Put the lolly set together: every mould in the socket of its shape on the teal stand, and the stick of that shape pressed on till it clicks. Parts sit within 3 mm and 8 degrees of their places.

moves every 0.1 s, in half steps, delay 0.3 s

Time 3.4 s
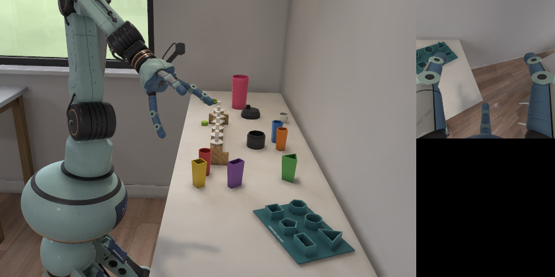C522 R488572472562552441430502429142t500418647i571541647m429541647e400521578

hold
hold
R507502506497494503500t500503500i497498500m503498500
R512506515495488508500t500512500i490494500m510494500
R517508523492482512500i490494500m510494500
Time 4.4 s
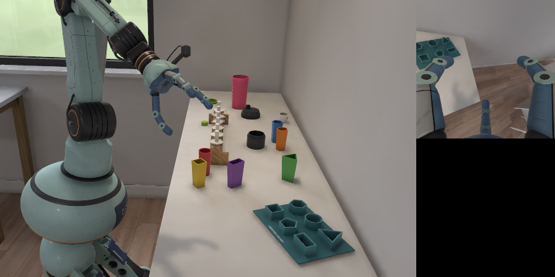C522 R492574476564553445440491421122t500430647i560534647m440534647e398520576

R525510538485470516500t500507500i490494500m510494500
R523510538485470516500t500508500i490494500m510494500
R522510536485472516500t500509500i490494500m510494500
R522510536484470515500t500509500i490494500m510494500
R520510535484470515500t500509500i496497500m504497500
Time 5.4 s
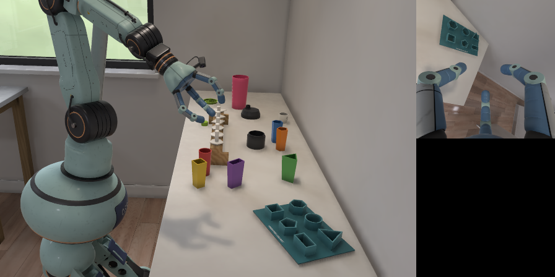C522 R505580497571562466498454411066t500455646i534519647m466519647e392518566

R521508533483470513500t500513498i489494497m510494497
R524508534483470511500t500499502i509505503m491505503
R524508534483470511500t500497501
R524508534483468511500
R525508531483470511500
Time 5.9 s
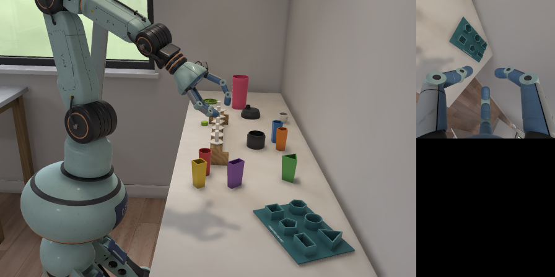C522 R510582506571567476528442424042t500467645i523514644m477513644e392517559

R527508530483470511500t500499500
R529510532483470511500
R531510531484470508500
R532510533484468508500
R532510533482468509500
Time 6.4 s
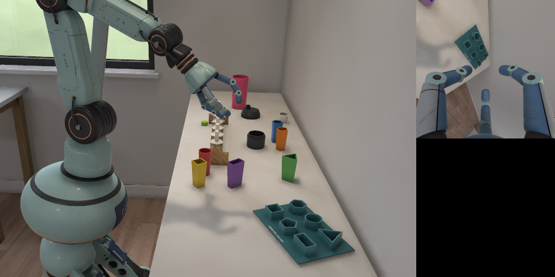C522 R517585515569571484554435446057t500464646i532518647m469518647e396515553

R536510531482470509500
R538514533482470509500
R540514532481470507500
R541514534483468506500
R543518535483468506500
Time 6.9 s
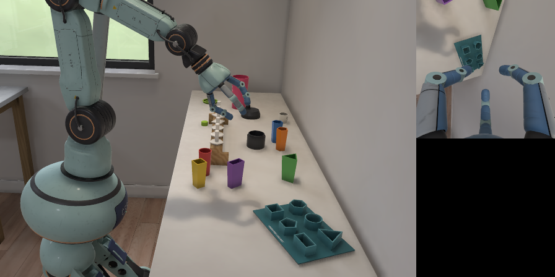C522 R526588524566575491572434477057t500463646i532518647m468518647e405513547

R548522535481470507500
R548524537481470507500
R551526538483468506500
R554528539483468506500
R556534541483470506500
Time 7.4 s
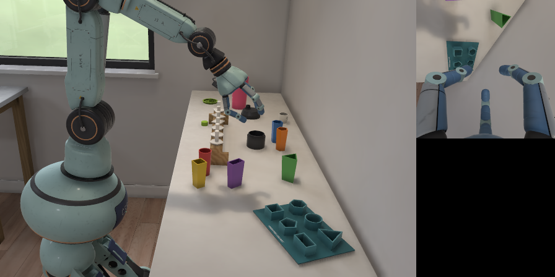C522 R538593533562579496578439510057t500463646i532518647m468518647e419513543

R557540542483470506500
R558544544481468507500
R560550545481468507500
R563556547482468505500
R561562547482470505500
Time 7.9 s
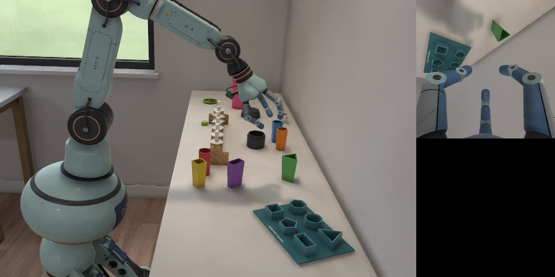C522 R553602545556583500575449543057t500463646i532518647m468518647e438516542

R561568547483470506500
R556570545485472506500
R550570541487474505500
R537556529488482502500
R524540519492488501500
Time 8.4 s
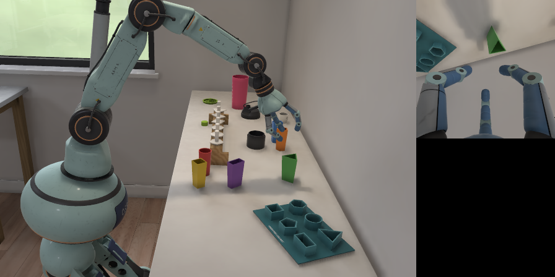C522 R569618558550587501560464571057t500463646i532518647m468518647e461526546

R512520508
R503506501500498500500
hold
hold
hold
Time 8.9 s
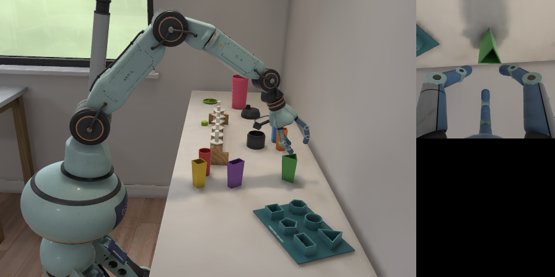C522 R578631565547588500550473583057t500463646i532518647m468518647e474535550

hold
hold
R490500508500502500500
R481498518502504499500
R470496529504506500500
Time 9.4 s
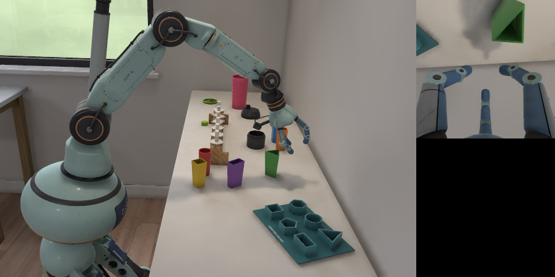C522 R578631565547588501549473583057t500463646i532518647m468518647e474535550

R463496533504508500500
R468498529504508500500
R478498521503506501500
R489500511
R497500503500500500500
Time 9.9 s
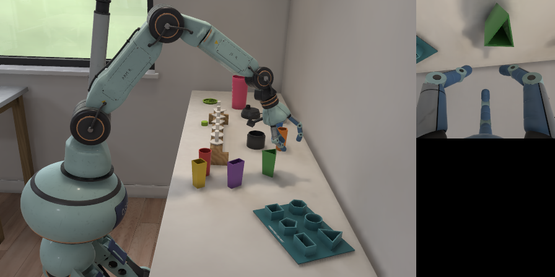C522 R572630570547588501553471580057t500463646i532518647m468518647e470532552

hold
R500500500
R497500503
R485500510496502500500
R473500519492504501500
R466500524492506501500
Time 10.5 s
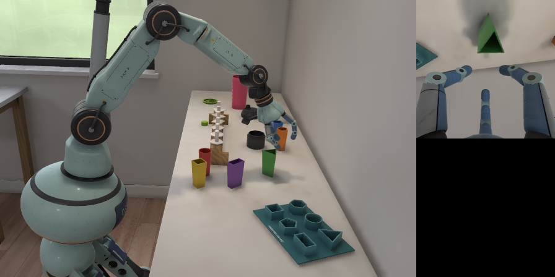C522 R569630573547588501555470578057t500463646i532518647m468518647e468531553

R468502523492506501500
R482502513
R495500504
hold
hold
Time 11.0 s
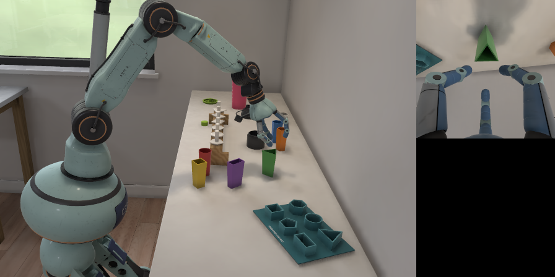C522 R562630578547588494558475578057t500463646i532518647m468518647e465529555

R500520500
R500542500
R500562500
R500572500t500504501i496498500m503498500
R500564500t500503500i495497499m506497499
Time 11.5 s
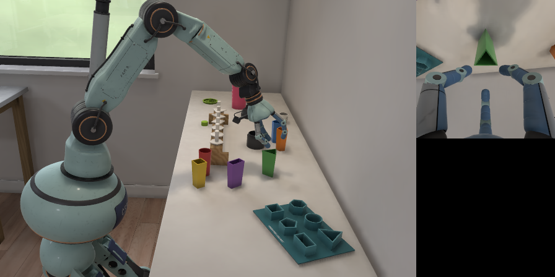C522 R562633578546588493558476578057t500463646i532518647m468518647e465529556

R500546500t500503500i497498500m503499500
R498524501t500505498i494496498m507497498
Rt500501500i501500500m499500500
R500500500i501501500m499500500
Rt500504501i496498501m503498501
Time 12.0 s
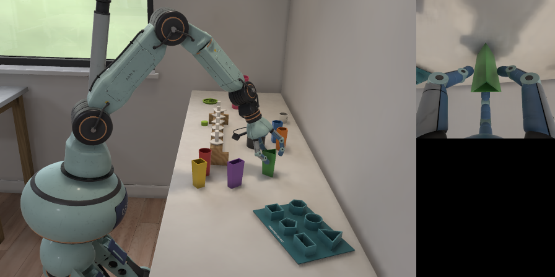C522 R562649578546588493558476578049t500467647i528516646m472516647e473535559

Rt500504500i498499500m502499500
Rt500504498i494496498m506497498
Rt500504500i496498500m504498500
hold
Ri498499501m502499501
Rt500504500i496498500m504498500
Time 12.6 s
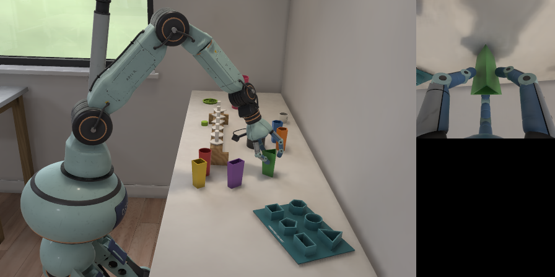C522 R562649578546588493558476578039t500472646i524514646m476514646e473536559

Rt500503499i496498499m504498499
Rt500507497i490494496m510494496
Rt500512495i485491492m515491492
Ri484491492m515491492
Ri485491492
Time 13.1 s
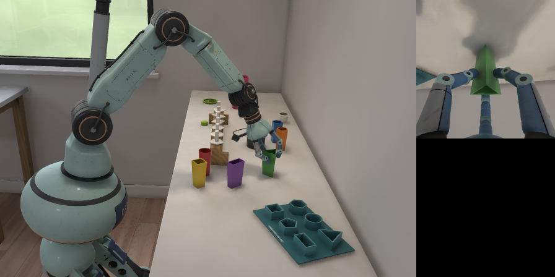C522 R562649578546588493558476578032t500476646i521512647m479512647e473536559

Rm514493493
hold
Rt500511495
R501498497
R503484490
R506470476500502500500
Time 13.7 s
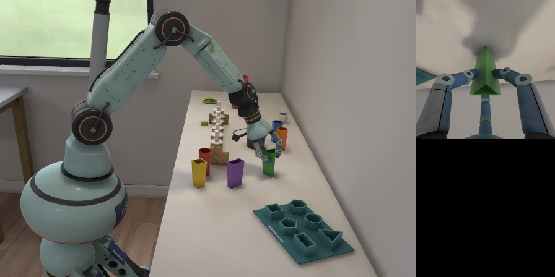C522 R562649578546588493558476578029t500477646i519511646m481511645e473536559

R512466448500508500500
R519468422500512500500
R522474406501514502500m512493494
R524482401501514502500
R525486398501514502500
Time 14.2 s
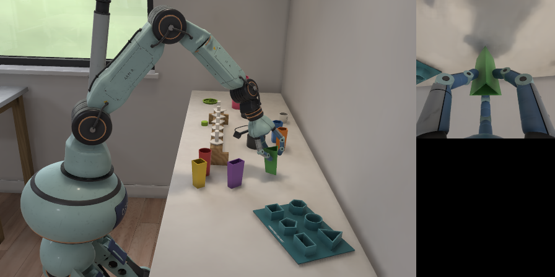C522 R563644572546588492560476576028t500477646i520511646m481511645e471534556

R525490398499514503500
R526492396498514501500
R525494398500516500500
R526494396501516502500
R525492398501514502500
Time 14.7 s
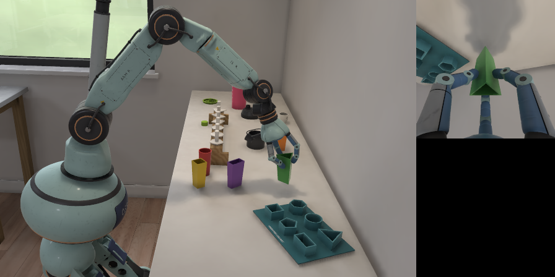C522 R570639545543589487570476567028t500477646i520511646m481510645e473533546

R524494395498514501500
R526492394498516501500
R525494398500516500500
R526494400500514500500
R526492396498514501500
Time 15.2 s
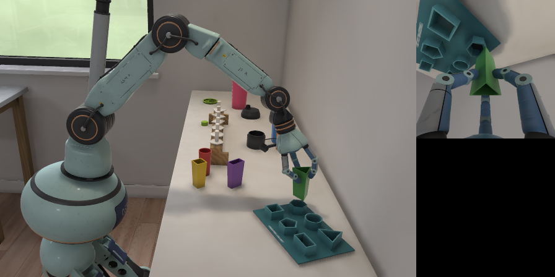C522 R577637516540590481579477557028t500477646i520511646m481510645e478538536

R525494396498516501500
R523494403500516500500
R522494412500512500500
R518496429498510501500
R512498453498508501500
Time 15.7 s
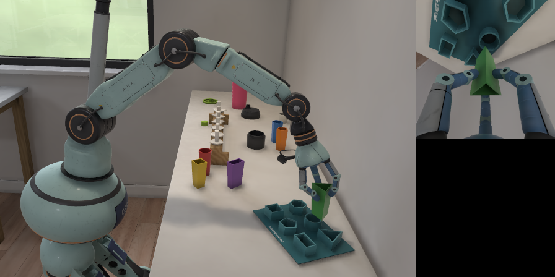C522 R584635487535590476587478545028t500477646i520511646m481510645e485547525

R506498476
Ri486490492m512494495
R500498500
hold
R501500502
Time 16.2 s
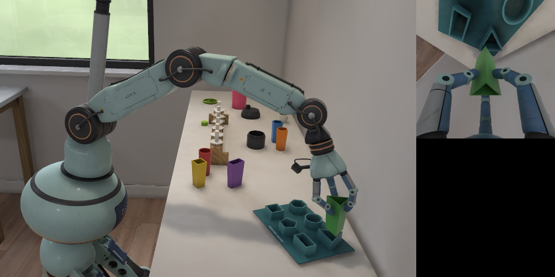C522 R588634471532591473590479537028t500477646i520511646m481510645e489557518

R501504515503500501500
R502508527505498502500
R500522523503498503500
R501534513
R500538504
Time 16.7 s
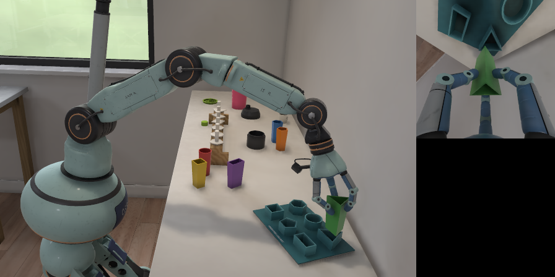C522 R588635472532591473590479537028t500477646i520510646m482511645e490557518

R500538500
R500534500
R500530500
R500518500
hold
